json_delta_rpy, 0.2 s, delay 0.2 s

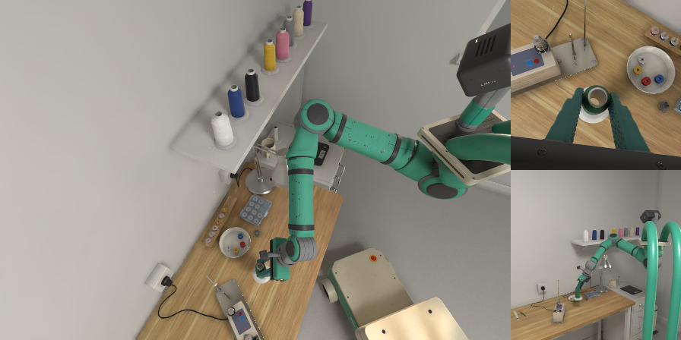R 62 614 195, 17 44 -88, 94 -34 1, 38. Camera -188 646 1187, 56 -13 -82, -32 -94 -7

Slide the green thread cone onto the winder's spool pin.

{"arm": {"position": {"x": -4.3, "y": 22.9, "z": 3.7}, "rotation": {"roll": 0.0, "pitch": -0.4, "yaw": 4.7}, "grip": 0.22}}
